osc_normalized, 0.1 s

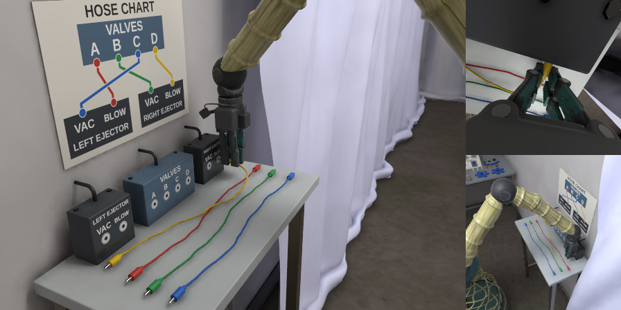R 744 -374 957, -1 0 -100, -6 -100 0, 12. Camera 305 540 1384, 40 -83 -38, -91 -42 -2

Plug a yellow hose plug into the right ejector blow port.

[0.021, -0.001, -0.001, 0.000, 0.000, 0.000, 1.00]
